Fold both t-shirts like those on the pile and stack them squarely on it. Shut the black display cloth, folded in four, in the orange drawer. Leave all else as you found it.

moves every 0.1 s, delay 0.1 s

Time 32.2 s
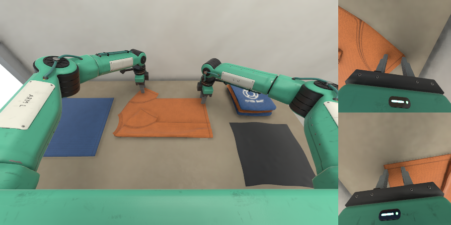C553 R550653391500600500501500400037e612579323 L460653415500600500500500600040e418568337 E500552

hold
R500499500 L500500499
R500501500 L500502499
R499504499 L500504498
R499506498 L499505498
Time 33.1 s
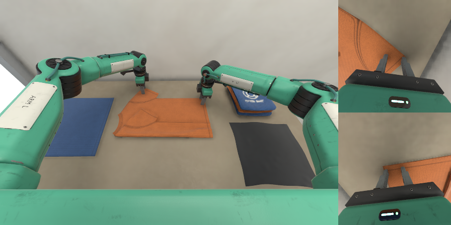C553 R550655391500600500501500400037e611581324 L460655416500600500500500600040e419569337 E500552

R500504500
R500503500500500500503
hold
hold
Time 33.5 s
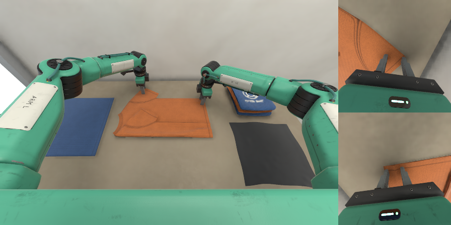C552 R550656392500600500501500400035e611581324 L460655416500600501499499600040e419570337 E500552

R500503499500500500494 L500503498499500500493
R500503498 L500503497
R500502497500500500495 L500503496500500500490
R500502496 L499503495500500500496
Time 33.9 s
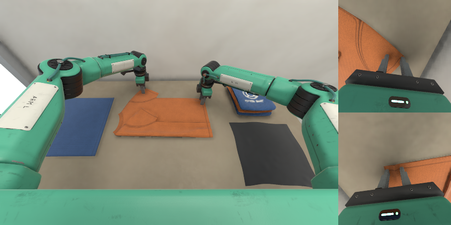C552 R550656392500600500501500400030e611581324 L460655416500600500499500600033e419570337 E500552

R500503496500500500496 L499503495500500500497
R500502496 L499502495
R500502496500500500495 L499502495499500500490
R500503496 L499503495
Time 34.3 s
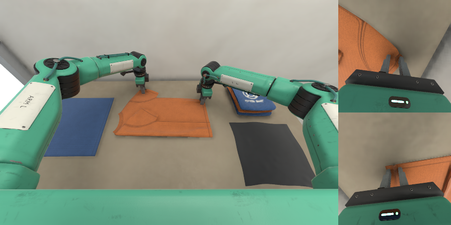C552 R550656391500600500501500400022e612581324 L460655415500600501499499600025e417569337 E500552

R500503496500500500495 L500503495500500500495
R500503495 L500502495
R500503495500500500497 L499502495499500500496
L499503495
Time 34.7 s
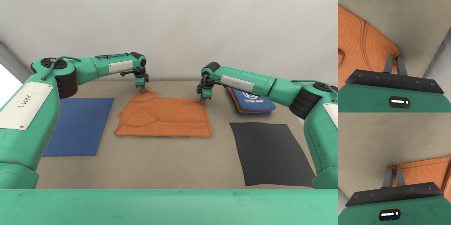C552 R550656389500600500501500400012e613581323 L461655414500600501499499600014e416569337 E500552

R501503496500500500497 L499503495500500500497
R501503495 L499503495
R500503495 L499502495
R500502495 L499502495
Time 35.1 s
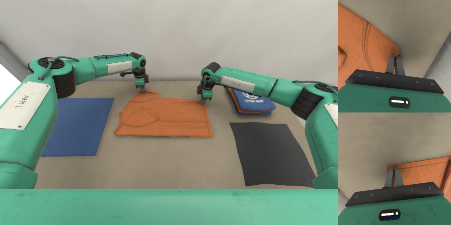C552 R550656389500600501501501400006e613581323 L460655413501600501499499600006e414568336 E500552

R500503496 L500503495
R500503497499500500490
hold
hold
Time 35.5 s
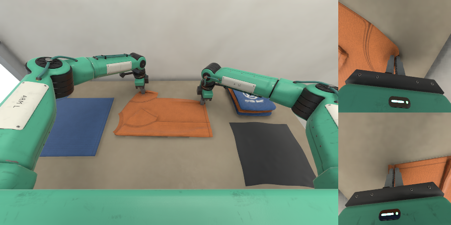C552 R550656388500600501501501400004e614581322 L460655411501600501499499600006e413568336 E500552

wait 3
R500502498 L499502498
L499502497499501501500
R501501498
R501500498500501500500 L499500497
R500499498 L499498496
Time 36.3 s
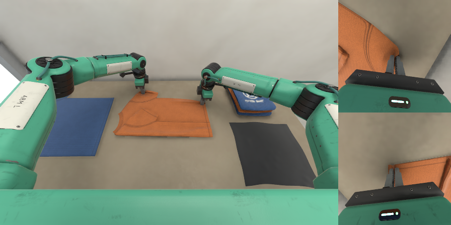C553 R550656387500600500501500400004e614581322 L460655411500600500500500600006e414568336 E500552

R500498498 L499495495
R500495497501500499500 L499488492501500500500
R500493496503500500500 L499479489502500500500
R500491495504500500500 L500472485503500500495
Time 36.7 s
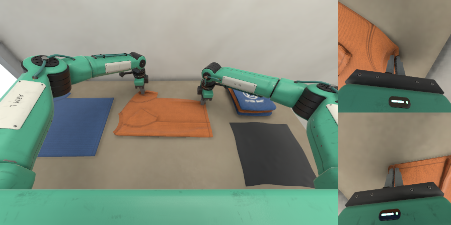C553 R550655387500600500500500400004e615581322 L460654410500600500500500600006e411566335 E500552

R500491494504500500500e503499499 L500469481504500500500e480476494
R500491494505500500500e506497497 L500471478505500500500
R500492494506500500500 L499476477506500500500
R500493494507500500500 L500479474507500500500
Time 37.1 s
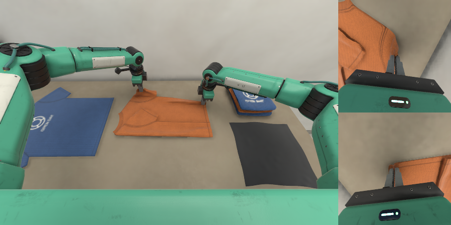C553 R550652385500600507500507400004e618579320 L460641402500600507500493600004e401555332 E500552

R500494493508500500500 L500481470508500500500
R500495492509500500500 L500484467508500500500
R500495491509500500500 L500488466508500500500e481486488
R500497491509500500500 L500494467509500500500e484488489
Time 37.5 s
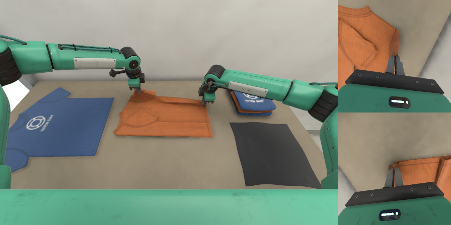C553 R550649383500599517501517401004e623578317 L460634392500599517500483599004e391548326 E500552

R500499491510500500500 L500500467510500500500e486491490
R500501491511500500500 L500507467511500500500e486499491
R500500492512500501500 L500510468511500500500
R500501492511500501500 L500513470511500500500
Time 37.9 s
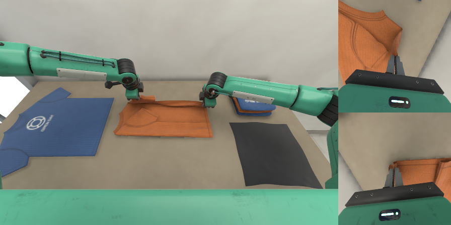C553 R550649380500595530501530405004e627579313 L460633379500595530500470595004e384544322 E500552

R500502493511500500500 L500514474511500500500
R500503495510500500500 L499517479509500501500
R500504495509500500500 L500520482508500501500
R500503496507500500500 L501519485507500500500
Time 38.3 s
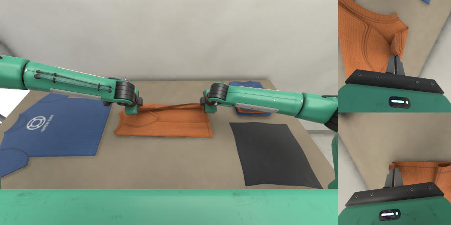C552 R550650377500588547500547412004e631581310 L460639367500589546500454589004e380548320 E500552

R500502497506500500500 L500518488506500500500
R500502498505500500500 L499515492505500500500
R500502498504500500500 L500513493504500500500e503510503
R500501499503500500500 L500510496503500500500
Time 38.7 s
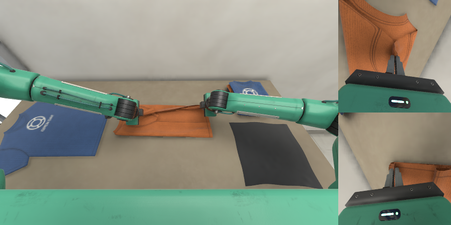C552 R550651376500584554500554416004e632583307 L460647362499584554500446584004e380556321 E500552

R500501499502500500500 L500508497503500500500
hold
R500500499501500500500
R500499499
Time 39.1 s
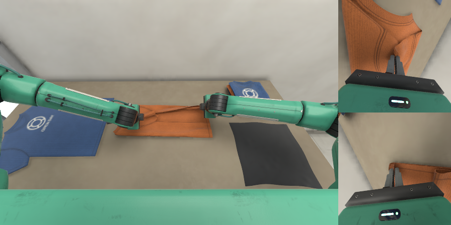C552 R550652376500582557500557418004e632584307 L460651361499582557500443582004e381559321 E500552

L500500499
R500499499
R500499497 L500499496
R500498495 L500498493
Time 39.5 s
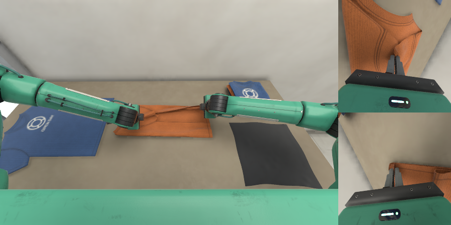C552 R550652376500582557500557418004e632585307 L460651361499582557500443582004e381559322 E500552

R499498492 L500498491
R499498491 L500498490
R500498492 L500498490
R500498494 L500498491501499500500
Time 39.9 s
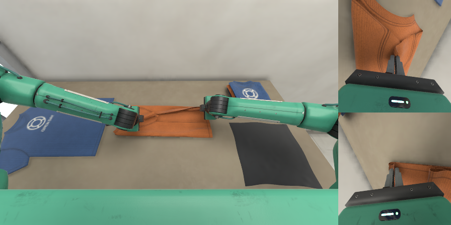C552 R550652374499582557500557418004e633585306 L461651358499582557500443582004e380559321 E500552

hold
hold
hold
R500498499 L500499499
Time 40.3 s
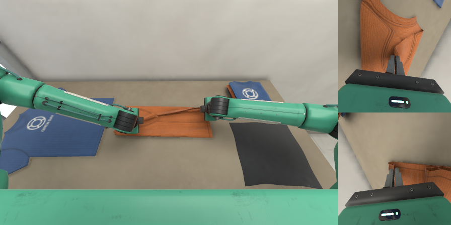C552 R550652372500582557500557418004e633585306 L461651356499582557499443582004e380560321 E500552

hold
R500498499499500500510 L500498498499500500510
R500497498497500500505 L500497498497501499505
R500496498496500500500 L500496498496501499505
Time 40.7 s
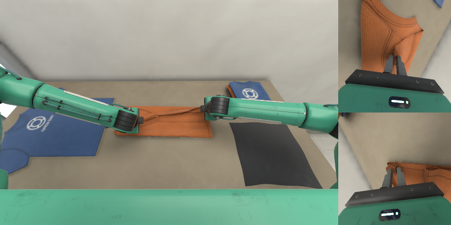C552 R550651372500583556500556417014e633585306 L461650355499583556499444583011e380560321 E500552

R500496497495500500500 L500496498495500500500
R500497497495500500516 L501497497495500500507
R500497498495500500500 L501497497495500500500
R500498497493500500517 L500498496493500500503
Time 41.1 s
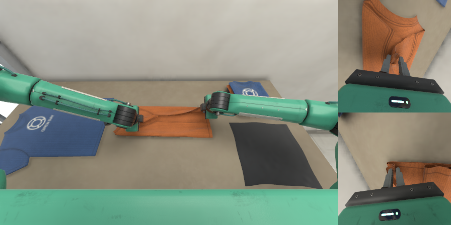C552 R550650371500586550500550414021e633583306 L461649355500586550499450586024e379557321 E500552

R500499496491500500500 L500499495491500500500
R500500494489500500500 L500501494489500500500e503489502
R499500493487500500500 L500501493487500500500
R500500492487500499503 L500500491486500500503
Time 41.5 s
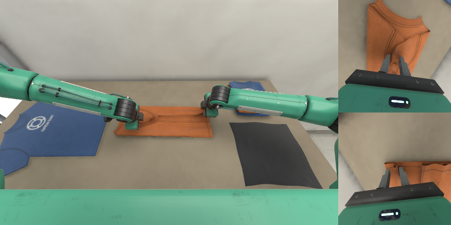C552 R550650369499593538500538407027e632581308 L461649353500593538500462593027e380554321 E500552

R500500491487500499500 L499500491486500500500
R500500491487500500500e493495508 L499500490487500499500
R499500491487500500500 L500500490488500499500
R500499490490500500500 L501499489490500500500
